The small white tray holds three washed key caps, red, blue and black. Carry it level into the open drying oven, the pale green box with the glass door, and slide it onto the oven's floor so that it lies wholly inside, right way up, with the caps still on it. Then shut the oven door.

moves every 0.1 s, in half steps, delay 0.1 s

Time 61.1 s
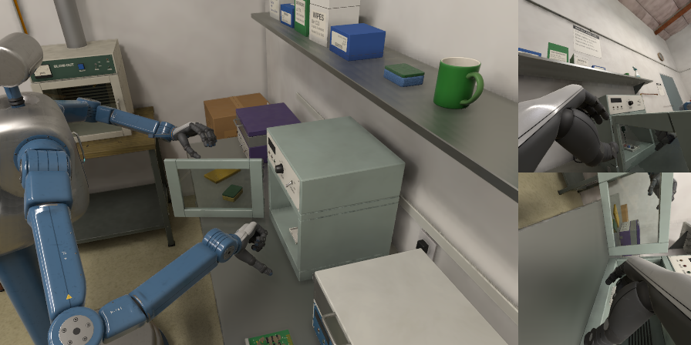C531 R494741504567574511485499599082t521496677i522637678m509562605r486557594l469556584e386688391 L429692622554546429440580507056t522472677i530395678m506395678r482394673l461392655e277672703

R506504382497510503500e450478469 L476512472531520489500
R512506382497510503500 L478516470531520489500
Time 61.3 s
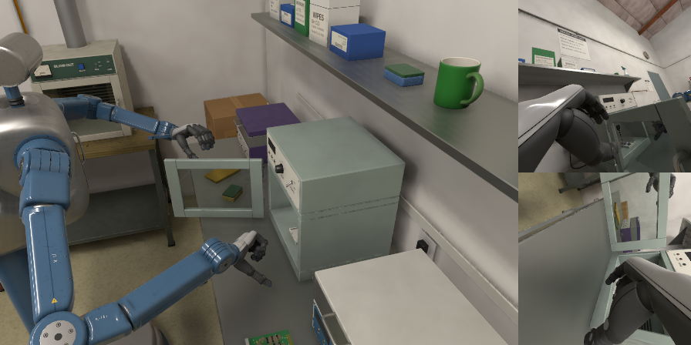C531 R494741492566574509488499599082t521496677i522637678m509562605r486557594l469556584e378687388 L427694620552551431445581519056t522472677i530395678m506394678r482394673l461392655e279668705

R516506382497508503500 L478514472532520487500
R520504383497508503500 L481512475528518488500
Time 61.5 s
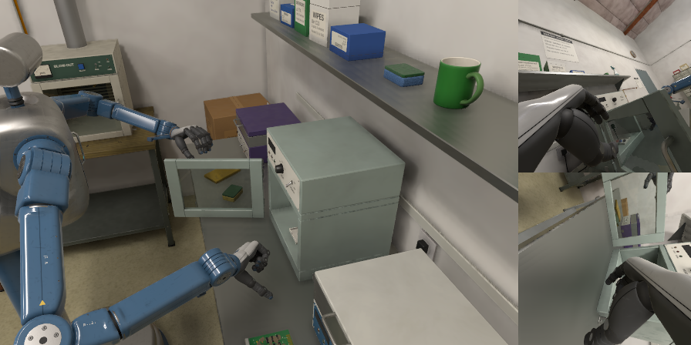C531 R496742480566575507491499600082t521496677i522637678m509562605r486557594l469556584e373686385 L424696617550557434450581532056t522472677i530395678m506394678r482394673l461392655e281664706

R521504386497508503500 L483510477525516492500
R521502396495508503500 L486506482518512494500
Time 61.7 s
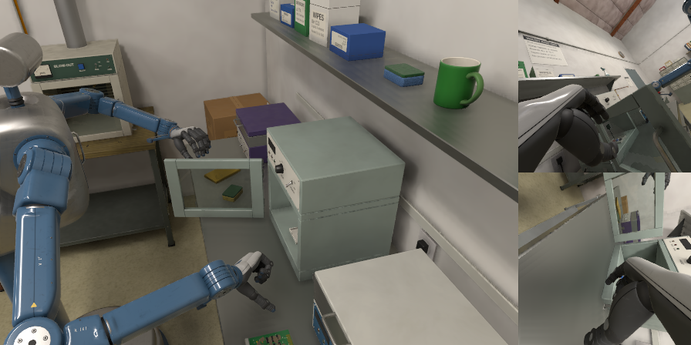C531 R498742468565576506493499600082t521496677i522637678m509562605r486557594l469556584e368686384 L423698615548561437456579542056t522472677i530395678m506394678r482394673l461392655e283661707

R517502412 L489504487514510495500
R514500433498506501500
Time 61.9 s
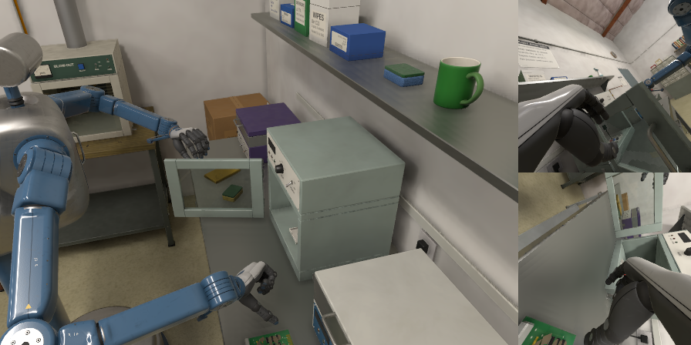C531 R500743458564576504494500600082t521496677i522637678m509562605r486557594l469556584e366686383 L422699613547563439459577549056t522472677i530395678m506394678r482394673l461392655e285659707

R509500453
R506498475
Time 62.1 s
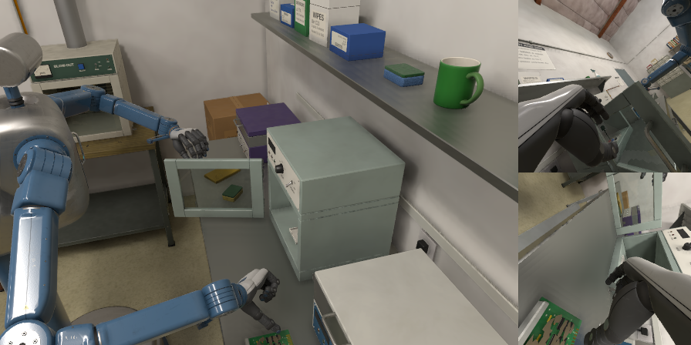C531 R501743452564577503496499600082t521496677i522637678m509562605r486557594l469556584e364687383 L421699612547564439461577551056t522472677i530395678m506394678r482394673l461392655e285658707

L496498501
R499498498498502500500
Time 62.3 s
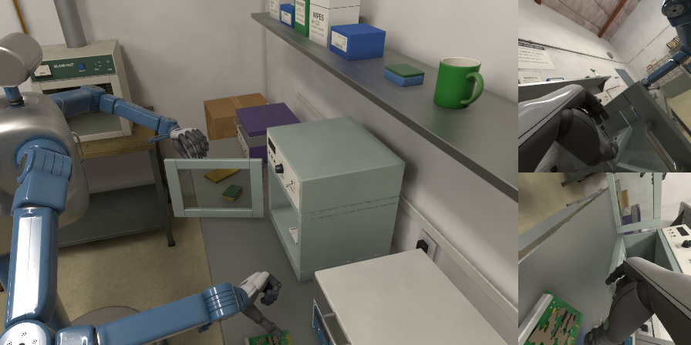C531 R502743450564577503496500600082t521496677i522637678m509562605r486557594l469556584e364687383 L421699612547564439461577551056t522472677i530395678m506394678r482394673l461392655e285657707

R496498499
hold
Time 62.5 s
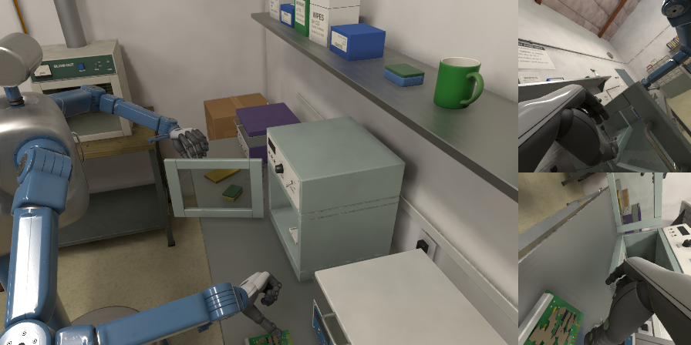C531 R502743450564577502497500600082t521496677i522637678m509562605r486557594l469556584e364687383 L421699612547564439461577551056t522472677i530395678m506394678r482394673l461392655e285657707

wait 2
L496496501
hold
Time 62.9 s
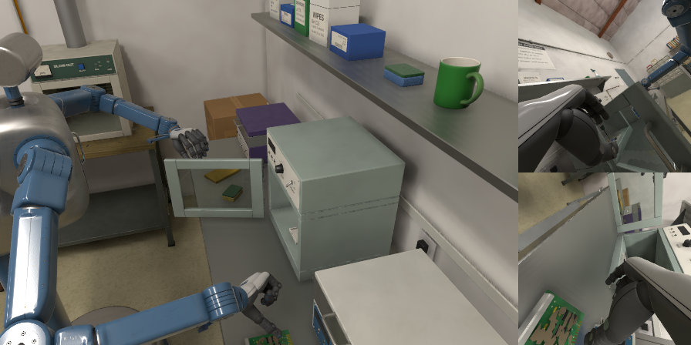C531 R502743450564577502497500600082t521496677i522637678m509562605r486557594l469556584e364686383 L421699612547564439461577551056t522472677i530395678m506394678r482394673l461392655e285657707

hold
L496498501
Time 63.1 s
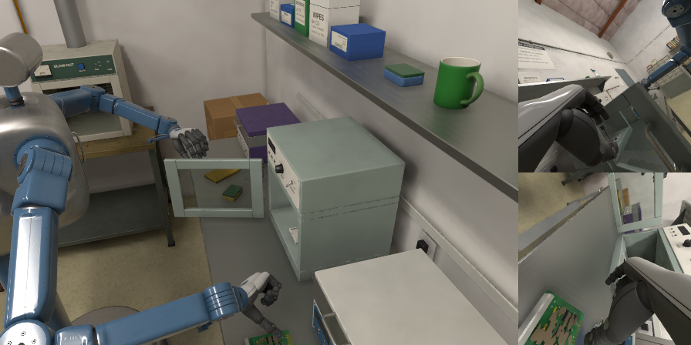C531 R502743450564577502497500600082t521496677i522637678m509562605r486557594l469556584e364686383 L421699612547564439461577551056t522472677i530395678m506394678r482394673l461392655e285657707

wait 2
L494498482
L490498463
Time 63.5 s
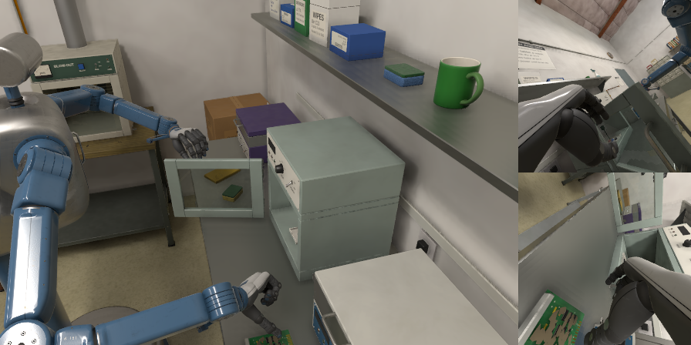C531 R502743450564577502497500600082t521496677i522637678m509562605r486557594l469556584e364686383 L421699612547564439461577551056t522472677i530395678m506394678r482394673l461392655e285657707

L488498454
L490498456500498500500
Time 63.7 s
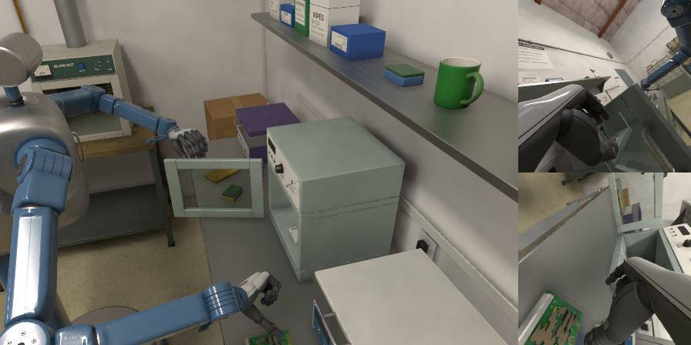C531 R502743450564577502497500600082t521496677i522637678m509562605r486557594l469556584e364686383 L420699609547564439461577551056t522472677i530395678m506394678r482394673l461392655e286658707

L490498454500496500500
L489498444500494500500
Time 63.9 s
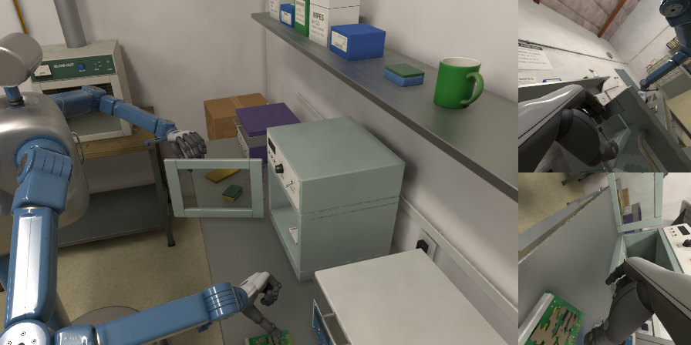C531 R502743450564577502497500600082t521496677i522637678m509562605r486557594l469556584e364686383 L420699604547565440460576551056t522472677i530395678m506394678r482394673l461392655e287659707

L492498432500492498500
L494498420500490498500
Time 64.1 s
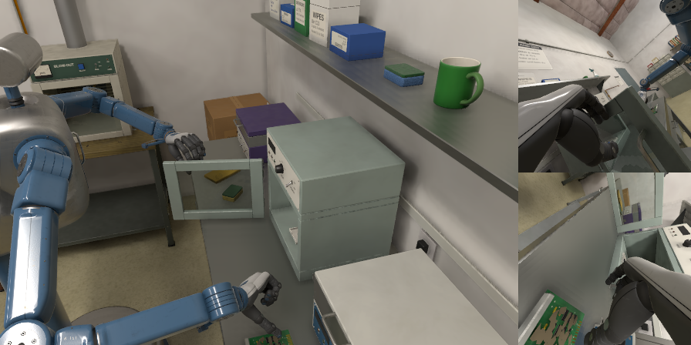C531 R502743450564577502497500600082t521496677i522637678m509562605r486557594l469556584e364686383 L419699599548565441459576550056t522472677i530395678m506394678r482394673l461392655e287661706

L500498407500488498500
L505498401500486500500
